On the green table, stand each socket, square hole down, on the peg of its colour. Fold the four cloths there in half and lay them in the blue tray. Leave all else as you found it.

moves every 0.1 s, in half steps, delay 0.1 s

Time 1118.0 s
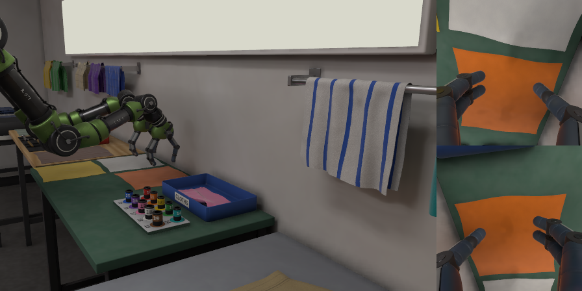C512 R444598638500600500416500446070t500456645i512543647m488543647e372563567 L419598676500600500582500558070t500544645i512457647m488457646e325563638

hold
R496502501 L497504503
R498508500 L498508500
R499520496 L500520498
R499530496 L499528496
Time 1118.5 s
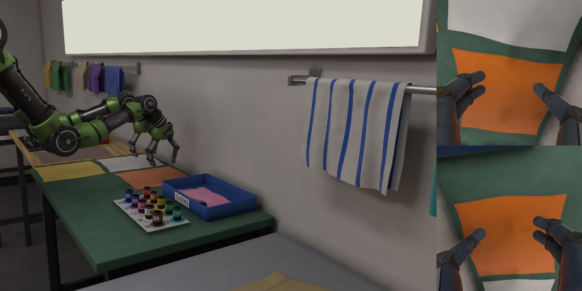C512 R444599638500600500416500446070t500456645i512543647m488543647e372563567 L419599677500600500582500558070t500544645i512457647m488457646e325564638

R499540496 L497538497500502500500
R498544499 L498544499
R498548499 L498548499
R498546499 L498548499500502498500
R499544496 L498544499
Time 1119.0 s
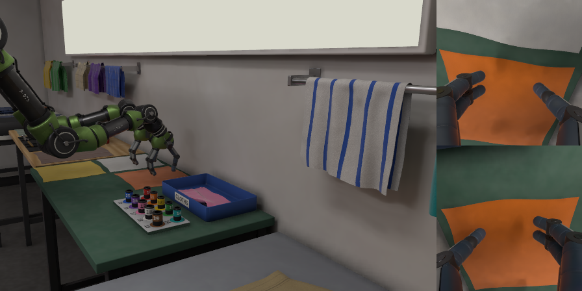C512 R444609638500600500416500446070t500456645i512543647m488543647e371564565 L419609677500600500582500557070t500544645i512457647m488457646e324564638

R499538496 L498540499
R497528497 L498528499
R498518499 L498518499
R498508499
hold
